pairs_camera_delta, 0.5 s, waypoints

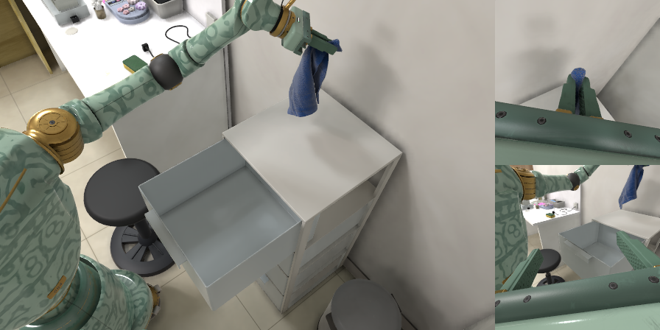R -229 296 629, 7 -75 66, 97 -9 -21, 110. L 202 -286 892, 90 31 31, -7 80 -60, 7. Camera 1738, 0 -60 -80

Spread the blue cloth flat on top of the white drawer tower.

R: position x=+0 y=+0 z=+0 | L: position x=+10 y=-63 z=+48 rotation rx=-0.2 ry=+1.1 rz=-1.8 grip=+1
